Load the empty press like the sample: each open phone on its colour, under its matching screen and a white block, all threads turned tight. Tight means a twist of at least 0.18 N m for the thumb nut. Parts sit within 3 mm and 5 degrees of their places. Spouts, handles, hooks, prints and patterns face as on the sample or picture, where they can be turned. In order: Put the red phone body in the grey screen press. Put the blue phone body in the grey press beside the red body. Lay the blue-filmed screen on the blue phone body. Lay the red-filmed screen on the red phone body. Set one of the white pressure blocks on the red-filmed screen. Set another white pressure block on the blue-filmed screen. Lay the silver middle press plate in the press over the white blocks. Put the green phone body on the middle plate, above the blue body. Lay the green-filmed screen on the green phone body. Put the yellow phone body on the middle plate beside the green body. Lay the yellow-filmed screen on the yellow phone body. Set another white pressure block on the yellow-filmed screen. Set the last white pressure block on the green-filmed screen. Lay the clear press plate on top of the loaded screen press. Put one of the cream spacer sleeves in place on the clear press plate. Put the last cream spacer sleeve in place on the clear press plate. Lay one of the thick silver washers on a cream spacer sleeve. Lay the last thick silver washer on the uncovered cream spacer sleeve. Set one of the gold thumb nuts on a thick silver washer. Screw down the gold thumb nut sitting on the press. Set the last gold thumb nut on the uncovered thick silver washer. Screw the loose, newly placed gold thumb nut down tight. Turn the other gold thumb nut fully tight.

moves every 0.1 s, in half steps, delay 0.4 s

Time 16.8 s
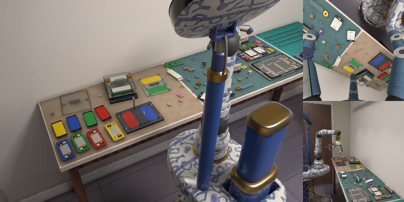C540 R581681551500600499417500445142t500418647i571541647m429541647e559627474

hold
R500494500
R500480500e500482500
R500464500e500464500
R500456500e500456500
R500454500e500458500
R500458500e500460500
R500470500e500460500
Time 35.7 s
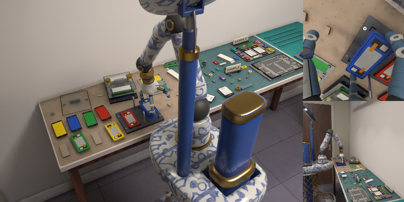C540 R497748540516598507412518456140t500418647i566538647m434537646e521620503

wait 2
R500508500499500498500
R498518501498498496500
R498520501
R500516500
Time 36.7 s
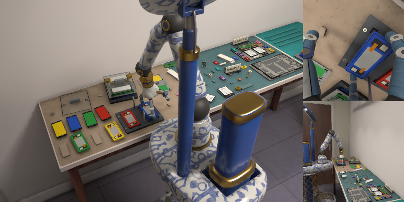C540 R497753540518598507413519455140t500418647i566538647m434537646e518622507

Ri499499500m501500501
Ri499500500
Ri501500500m500500501
R500494500i501501500m500501500
R500488500m499501500
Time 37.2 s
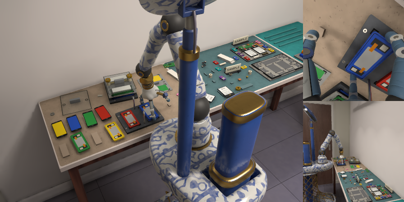C540 R497753540518598507413519455141t500418647i566538647m433538646e518622508

R500484500i501501501
R500486500m499501500
R500490500i502501500m499501500
Ri502501500m497502500
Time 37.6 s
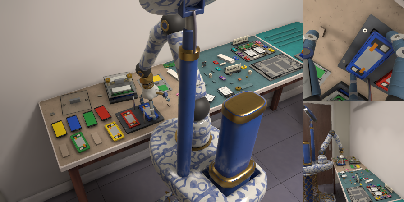C540 R497752540517598507413519455142t500418647i568539646m432539646e518622507

hold
Ri501501500m499501501
R500498500t500503500i497499500m505498501
R500484500t500509500i492496500m510494501
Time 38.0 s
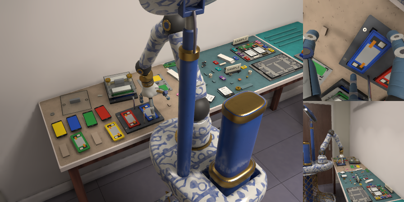C540 R497750540517598507413519455142t500418647i571541647m429541646e519621505

R500466500t500512500i490494500m511494500
R500438500t500511500i490494500m510494500
R496416500t500508500i491494500m510495500
R473418496498500501500t500506500i490495500m510494500
R445430491497500504500t500505500i490495500m510494500
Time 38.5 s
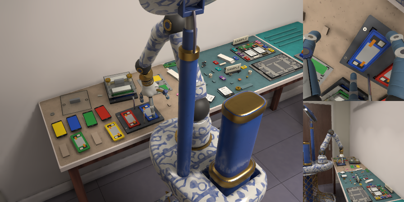C540 R497746540517598507413519455131t500426647i564537647m437536647e521619503

R414444487497502504500t500506500i490495500m510494500
R392458480497502504500t500507500i491495500m504498500
R380472478497500506500t500508500i496498500m504498500
R379480476497500506500t500508500i497498500m503498500
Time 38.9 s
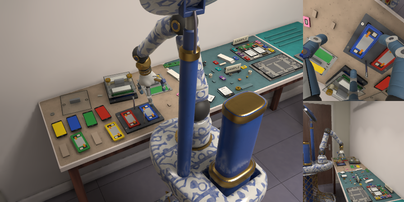C540 R490729539516599506412517455107t500435647i552530647m449530647e526616492

R380488478497500506500t500502500i499499500m501499500
R377496477498500508500t500505500i487492499m512493499
R377502477498502508500t500499500i499499500m501500500
R375508478498502508500t500503500
